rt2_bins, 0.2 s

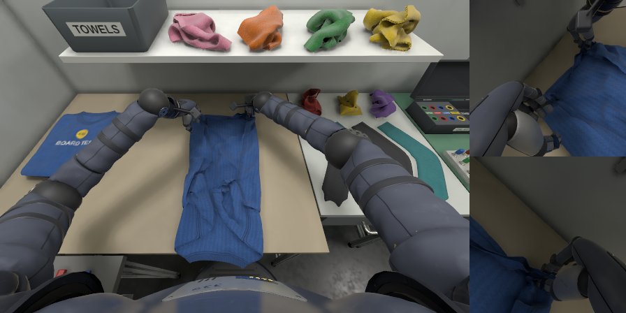R 771 -64 31, 20 3 -98, 97 15 20, 0, tips 16 39 125, 22 53 126, 9 52 128, -13 47 121, -28 49 109. L 613 153 117, 9 -3 -100, -95 30 -9, 32, tips 15 -23 124, 21 -70 125, 4 -70 125, -12 -71 121, -28 -73 109. Base. Head 0 54. Camera 123 0 598, 58 0 -81, 0 -100 0

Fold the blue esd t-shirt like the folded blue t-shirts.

0 128 128 128 128 128 128 254 128 128 128 128 128 128 128 128 128 128 128 128 128 128 128 131 130 128 128 128 129 170 128 128 128 128 128 128 128 128 128 128 128 128 128 128 128 128 128 128 128 128
